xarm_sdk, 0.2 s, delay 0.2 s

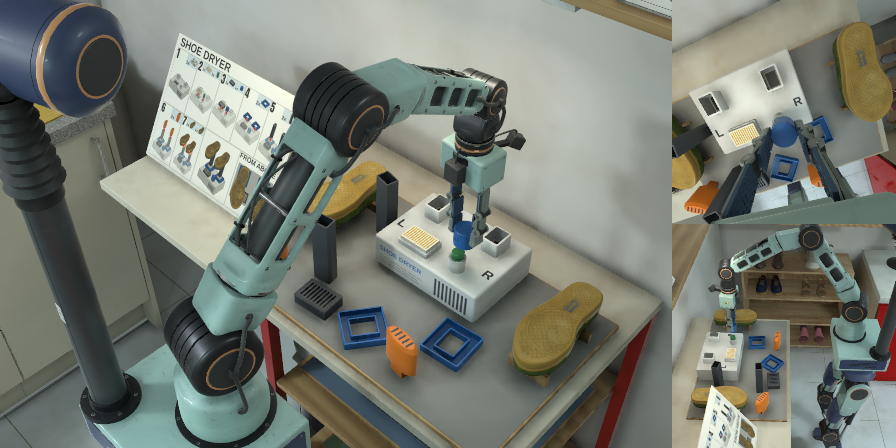R 567 -18 195, 1 0 -100, -12 -99 0, 40. Base. Camera -342 -641 1187, 51 54 -67, 71 -71 -3
arm.set_servo_cartesian([566.6, -17.6, 194.9, 179.9, -0.4, -6.9])
arm.set_gripper_position(244)
base.move(0.0, 0.0, 0.0)

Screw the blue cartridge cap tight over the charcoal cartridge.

arm.set_servo_cartesian([563.9, -6.6, 178.3, 180.0, -0.2, 3.5])
arm.set_gripper_position(189)
base.move(-0.3, -0.1, 0.0)
